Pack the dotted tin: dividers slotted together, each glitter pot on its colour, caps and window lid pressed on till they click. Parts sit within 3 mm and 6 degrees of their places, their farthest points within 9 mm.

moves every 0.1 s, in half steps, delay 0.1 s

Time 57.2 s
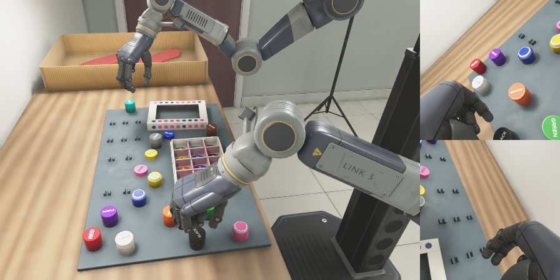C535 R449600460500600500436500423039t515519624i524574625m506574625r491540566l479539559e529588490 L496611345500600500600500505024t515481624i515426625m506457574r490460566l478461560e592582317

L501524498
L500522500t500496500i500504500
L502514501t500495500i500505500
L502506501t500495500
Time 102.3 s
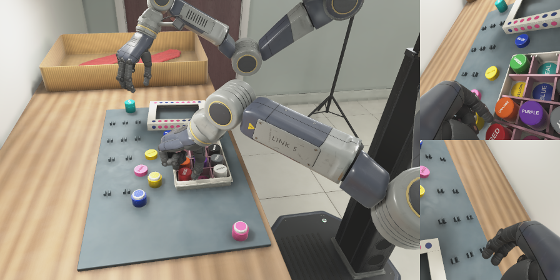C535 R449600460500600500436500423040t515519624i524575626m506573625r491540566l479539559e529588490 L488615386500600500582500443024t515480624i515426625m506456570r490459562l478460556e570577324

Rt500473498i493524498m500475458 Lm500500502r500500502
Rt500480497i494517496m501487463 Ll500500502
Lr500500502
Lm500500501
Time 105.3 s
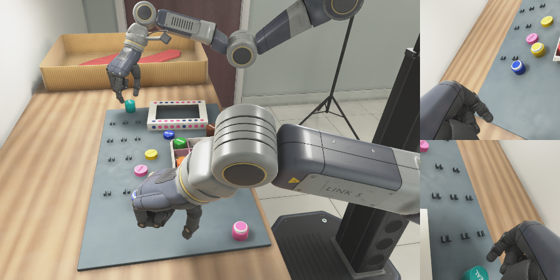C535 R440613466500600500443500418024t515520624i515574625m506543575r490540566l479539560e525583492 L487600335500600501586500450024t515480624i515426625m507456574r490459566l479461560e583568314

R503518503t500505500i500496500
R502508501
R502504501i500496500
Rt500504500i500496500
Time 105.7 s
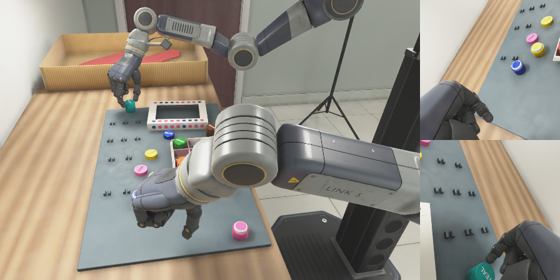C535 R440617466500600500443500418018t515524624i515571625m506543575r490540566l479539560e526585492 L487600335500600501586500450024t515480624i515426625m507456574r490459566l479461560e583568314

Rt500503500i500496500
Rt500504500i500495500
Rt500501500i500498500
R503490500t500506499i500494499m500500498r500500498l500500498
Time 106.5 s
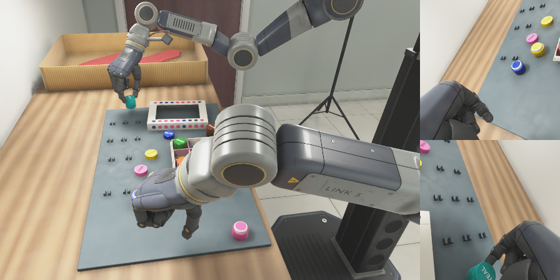C535 R441611465500600500443500418014t515527624i515568625m506543572r490540563l479539557e526585492 L487600335500600501586500450024t515480624i515426625m507456574r490459566l479461560e583568314

R562468445m500500497l501500498
R572482436m500500497r500500497l500500498
R574492434
R575498432m500500497r500501497l500500498
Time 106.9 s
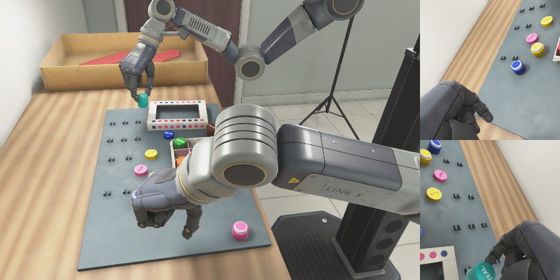C535 R455605452499600500443500418014t515527624i516568625m506543568r490540560l479540554e531592488 L487600335500600501586500450024t515480624i515426625m507456574r490459566l479461560e583568314

R577500434
R575500435m500500497r500501498l500501498
R574500434
R575500432
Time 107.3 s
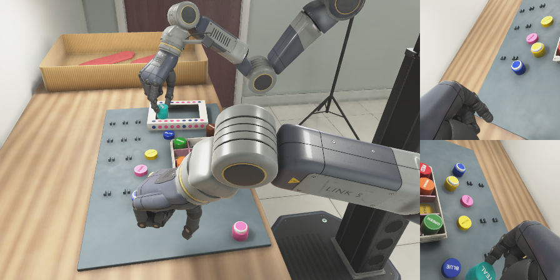C535 R471605437500600500443500418014t515527624i516568625m506543565r490541558l479540552e539600483 L487600335500600501586500450024t515480624i515426625m507456574r490459566l479461560e583568314

R575500432m500501498r500501499l500501499
R571500437
R565502445
R550506459m500501500r499501499
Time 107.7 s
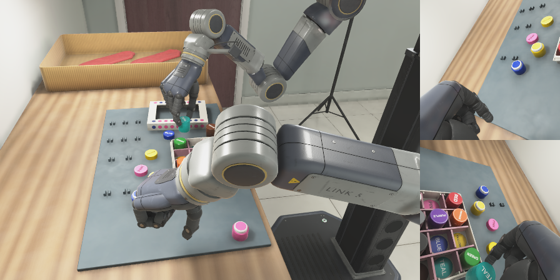C535 R486605423500600500443500418014t515527624i516568625m506544563r490542557l478541551e546605478 L487600335500600501586500450024t515480624i515426625m507456574r490459566l479461560e583568314

R533510473
R517508486
hold
hold
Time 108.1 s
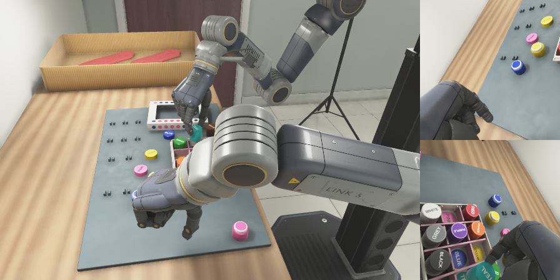C535 R493607417500600500443500418014t515527624i516568625m506545563r490542556l478541551e549607476 L487600335500600501586500450024t515480624i515426625m507456574r490459566l479461560e583568314

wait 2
R502512504
R503524505
R503532505
R500530503t501509498i501491498
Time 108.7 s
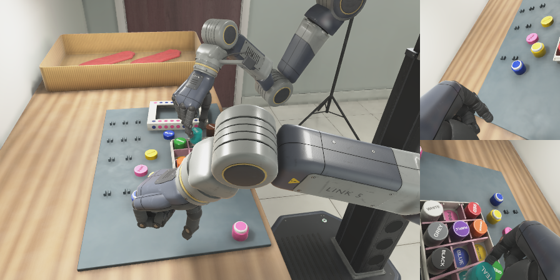C535 R493610417500600500443500418014t515527624i516568625m506545563r490542556l478541551e551608477 L487600335500600501586500450024t515480624i515426625m507456574r490459566l479461560e583568314

R502522501t500503499i500497499
R502512501t500499500i500501500
Rt500498500i500502500
Rt500497500i500503500
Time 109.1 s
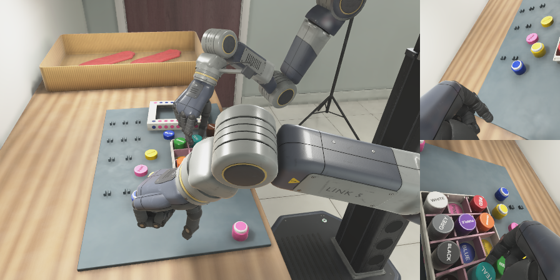C535 R492615417500600500443500418016t515526624i516568625m506545563r490542556l478541551e554609478 L487600335500600501586500450024t515480624i515426625m507456574r490459566l479461560e583568314

Rt500496500i500504500
Rt500496500m500500501r500500501
Rt500497500m500499505r500498503l500499504
R503496503t500498500m500498507r500498506l500499503
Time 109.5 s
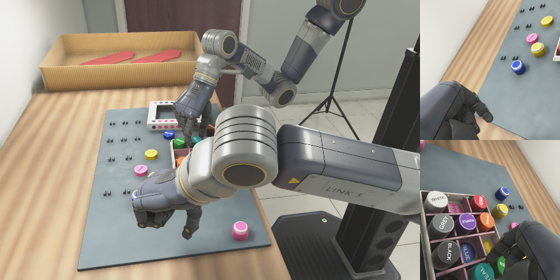C535 R492615417500600500443500418022t515522624i516573625m506545563r490542556l478541551e554609478 L487600335500600501586500450024t515480624i515426625m507456574r490459566l479461560e583568314

R503486505500502500500m500498508r500499504l501498506
R507474511i499501500m500500506r500500503
R520470532500506500500r500500502l500500503
R532474555500512500500m500501502r500500502l500500502
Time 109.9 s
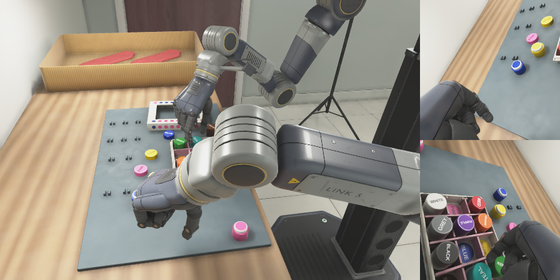C535 R493612418500600500442500418023t515520624i515573625m506543572r490541561l478539557e553609478 L487600335500600501586500450024t515480624i515426625m507456574r490459566l479461560e583568314

R537486568500514500500r500500502
R537498568500514500500m500500501r500500502
R528506550501510498500r500500502l501500501
R518510528501506498500r500500502
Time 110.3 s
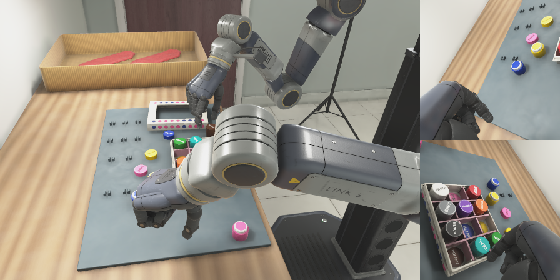C535 R500609431500600500434499425024t515520624i515574625m506544573r490541564l478539559e561613481 L487600335500600501586500450024t515480624i515426625m507456574r490459566l479461560e583568314

R507508514
hold
hold
hold
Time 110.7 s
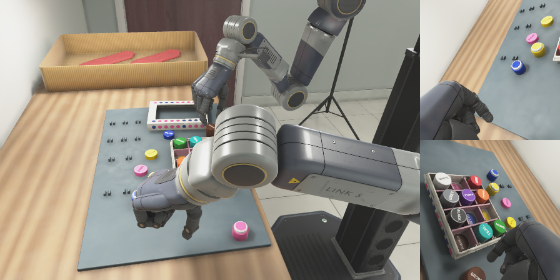C535 R502611435500600500432500426024t515520624i515574625m506544574r490541566l479539559e564614482 L487600335500600501586500450024t515480624i515426625m507456574r490459566l479461560e582568314

R502512501
R503524500
R503526503
R503522503t500503500i500496500
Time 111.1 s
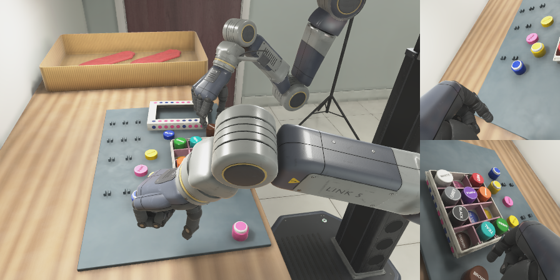C535 R503613434500600500432500426024t515520624i515574625m506544574r490541566l479539559e566615483 L487600335500600501586500450024t515480624i515426625m507456574r490459566l479461560e583568314

R502514501t500504500i500495500
R502506501t500504500i500495500
Rt500504500i500495500
R500500503t500503500i500495500
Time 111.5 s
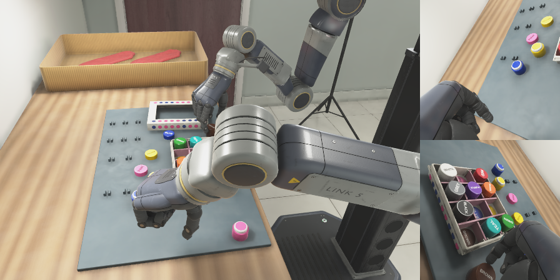C535 R503617434500600500432500426018t515523624i515570625m507544574r490541566l479539559e569615483 L487600335500600501586500450024t515480624i515426625m507456574r490459566l479461560e583568314

Rt500503500i500494500
Rt500502500i501497499
R502498501t500506499i501493498m500500499r500500499l500500499
R502486501t501511498i502489497m500500497r500500497l500500497
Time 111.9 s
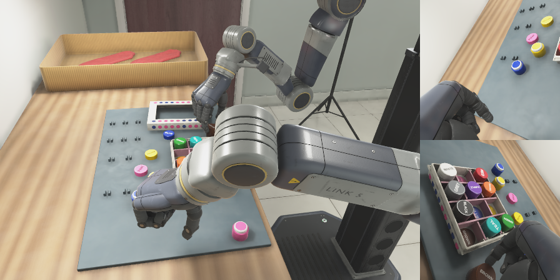C535 R503617434500600500432500426016t515524624i515567626m507544574r490541566l479539559e569615483 L487600335500600501586500450024t515480624i515426625m507456574r490459566l479461560e583568314

R503470497t501512497l501500497
R501450483499496502500t501513497i501489497m500500497r500500497
R503440466499490502500m500500497r500500497l501501498
R501458446500486500500m500500497l501500498
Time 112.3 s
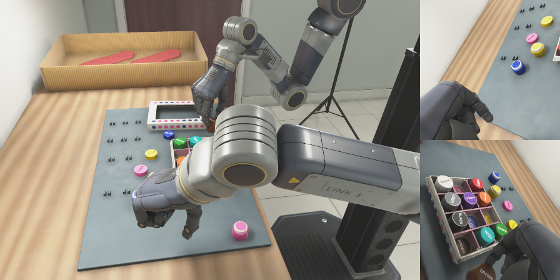C535 R503609432500600500434500425014t515526624i515567625m507544570r490540562l479539556e564614482 L487600335500600501586500450024t515480624i515426625m507456574r490459566l479461560e582568314

R501484433500484500500m500500497r500500497l500500498
R503504447500488500500m500500497r500501497l500500498
R502510470500494500500
R502508488m500500497r500501497l500501498
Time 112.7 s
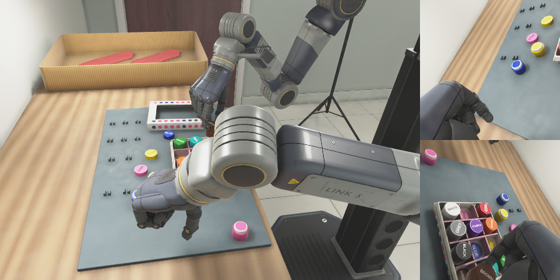C535 R502606420500600500442500419014t515526624i515567625m507544567r490541559l479540554e555610478 L487600334500600501586500450024t515480624i515426625m507456574r490459566l479461560e583568314

hold
hold
Rm500501498r500501499l500501499
hold
R500510503
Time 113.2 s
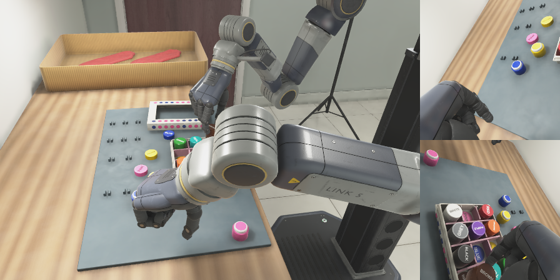C535 R503607419500600500442500419015t515526624i515567625m507544563r490542557l478541552e555610478 L487600335500600501586500450024t515480624i515426625m507456574r490459566l479461560e583568314

R500524503
R502532504500498500500
R503530503t500509498i501491498r500501499
R502522501t500503499i500497499r500501500
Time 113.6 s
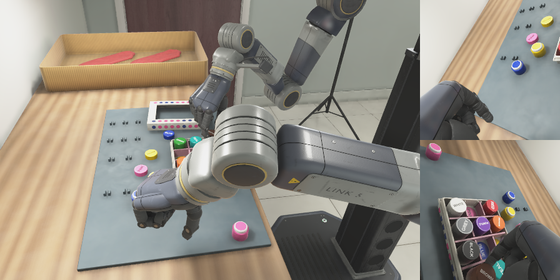C535 R502612419500600500443500418015t515526624i515567625m507545563r490542556l478542551e558612479 L487600335500600501586500450024t515480624i515426625m507456574r490459566l479461560e583568314

R500512503t500499500i500501500r500499500
R500504503t500498500i500502500r500499500
Rt500497500i500503500
Rt500496500i500504500
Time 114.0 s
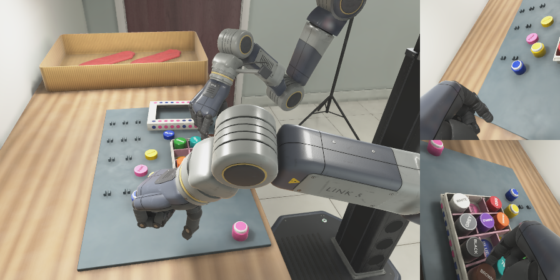C535 R502615419500600500443500418018t515524624i515569625m507545563r490542556l478542551e561613479 L487600335500600501586500450024t515480624i515426625m507456574r490459566l479461560e583568314

Rt500496500i500505500m500499505r500499502l501498502
Rm500499506r500499506l501498503
R502496501m499500507r500499505l500498506
R502486501m499500506
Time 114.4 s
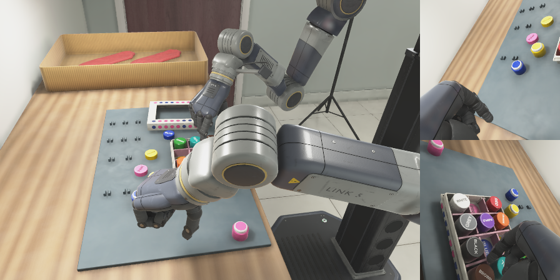C535 R502615419500600500443500418024t515520624i515574625m507544568r491541560l479540554e561613479 L487600335500600501586500450024t515480624i515426625m507456574r490459566l479461560e583568314

R494476500m500500505r500500502
R468478494r500500502l501500502
R441486487m500500502l501500502
R419492481r500500502
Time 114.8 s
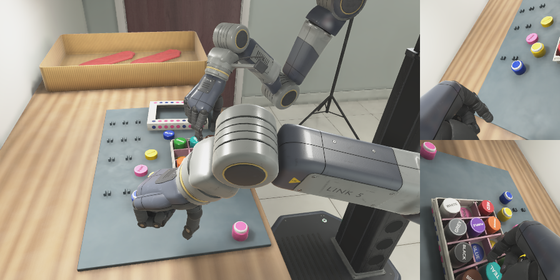C535 R497611417500600500443500418024t515520624i515574625m507544573r490540563l479539558e556611478 L487600335500600501586500450024t515480624i515426625m507456574r490459566l479461560e583568314

R409496481r500500502
R407498480m500500501
R410500479r500500502
R419508481497498503500
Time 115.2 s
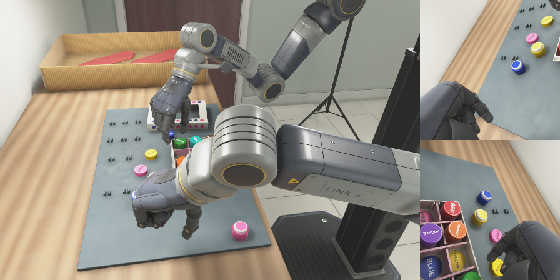C535 R478611413501600501443501418024t515519624i515574625m506543574r491540565l479539559e543602474 L487600335500600501586500450024t515480624i515426625m507456574r490459566l479461560e583568314

R433516486
R458520491499500502500
R481522497
R496514502
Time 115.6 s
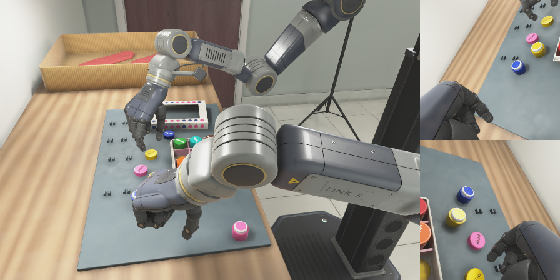C535 R465614410500600500443500418024t515519624i515574625m506543574r491540566l479539559e536596471 L487600335500600501586500450024t515480624i515426625m507456574r490459566l479461560e583568314

hold
hold
R500512503
R500524503500502500500
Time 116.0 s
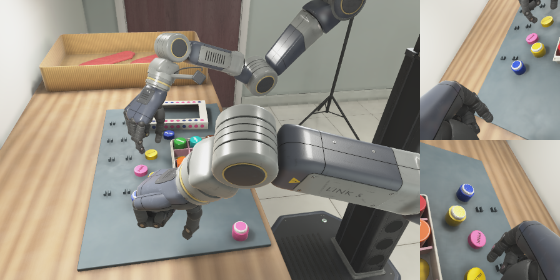C535 R465616410500600500443500418024t515519624i515574625m506543574r491540566l479539559e536596471 L487600335500600501586500450024t515480624i515426625m507456574r490459566l479461560e583568314

R503526503
R503522503t500504500i500496500
R503514503t500505500i500495500
R502508501i500495500
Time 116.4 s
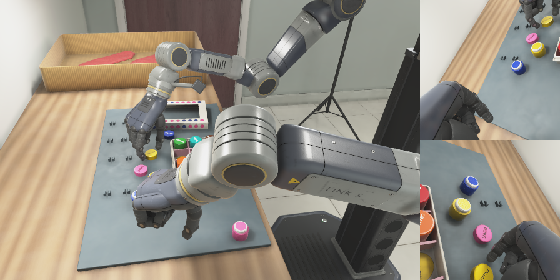C535 R465621410500600500443500418022t515521624i515573625m506543574r491540566l479539559e538598472 L487600335500600501586500450024t515480624i515426625m507456574r490459566l479461560e583568314

Rt500504500i500495500
Rt500504500i500495500
Rt500504500i500495500
Rt500501500i501497500
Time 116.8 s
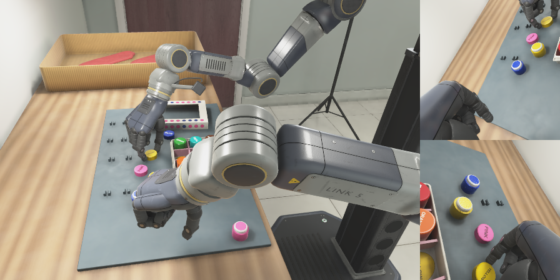C535 R465622410500600500443500418016t515525624i515569626m506543574r491540566l479539559e538598472 L487600335500600501586500450024t515480624i515426625m507456574r490459566l479461560e583568314

R502498504t500505499i501493498m500500499r500500499l500500499
R503486503t501509498i502489497m500500497r500500497l500500497
R504470498t501511497i502488497l501500497
R506454484t501513497i501488497m500500497r499500497e481482495
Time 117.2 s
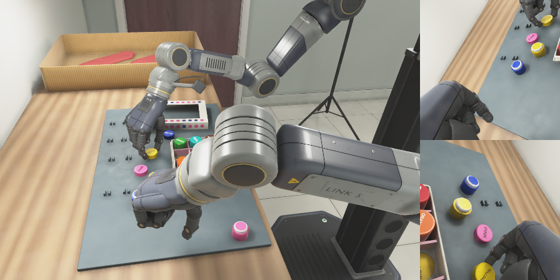C535 R465620410500600500443500418015t515526625i516567625m506544572r491540564l479539558e538598472 L487600335500600501586500450024t515480624i515426625m507456574r490459566l479461560e583568314

R511446465m500500497r499500497l501501498
R517456439t501512497m500500497l500500498
R523476420m500500497r500500497l500500498
R523492417m500500497r500501497l500500498
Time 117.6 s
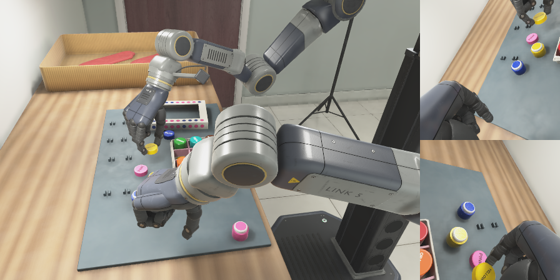C535 R467611400500600500443500418014t515526624i515567625m506544569r490540561l479540555e534593468 L487600335500600501586500450024t515480624i515426625m507456574r490459566l479461560e583569314

R521500429
R514506452m500500497r500501497l500501498
R509508474
R505506491
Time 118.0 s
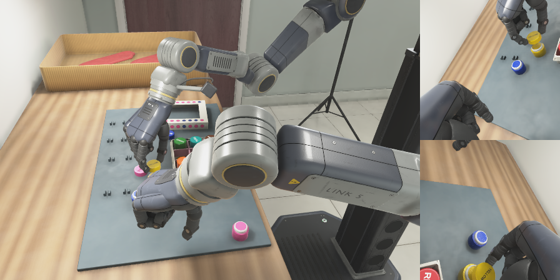C535 R471611386500600500443500418014t516526624i515567625m507544566r490541558l478540553e534589460 L487600334500600501586500450024t515480624i515426625m507456574r490459566l479461560e583569314

R503502500t500511497m500501498r500501499l500501499
hold
hold
R503508503m500501499r500501499l500501499
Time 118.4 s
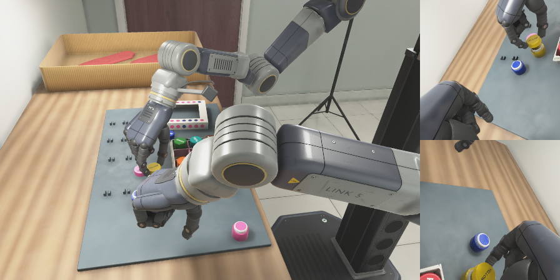C535 R471612385500600500443500418014t515526624i515567625m507545563r490542557l478541551e534589459 L487600335500600501586500450024t515480624i515426625m507456574r490459566l479461560e583569314

R503516503
R503516503
R502512501t500509498i501491498
R502508501t500503499i500497499
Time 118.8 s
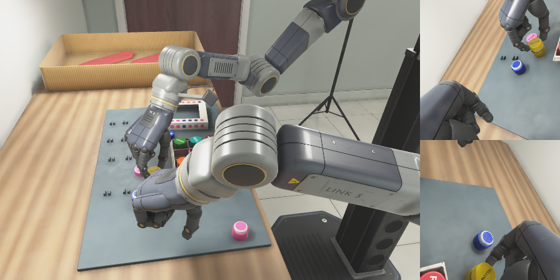C535 R471615385500600500443500418015t515526624i515567625m507545563r490543556l478542551e535591460 L487600335500600501586500450024t515480624i515426625m507456574r490459566l479461560e583569314

R502504501t500499500i500501500
R502502504t500498500i500502500
Rt500497500i500503500
Rt500496500i500504500
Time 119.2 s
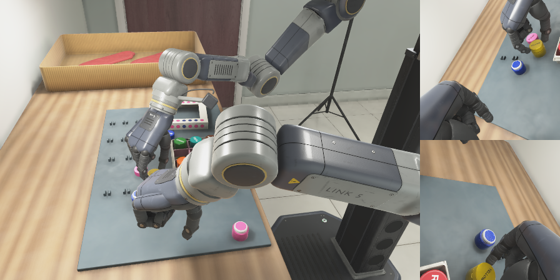C535 R471617385500600500443500418018t515524624i515569625m507545563r490543556l478542551e535591460 L487600335500600501586500450024t515480624i515426625m507456574r490459566l479461560e583569314

R502498501t500496500i500504500m500499505r500498504l500500503
Rm500499506r500499504l500499504
R502496501m500500506r500498507l501497506
R502484501m500500506l501499503
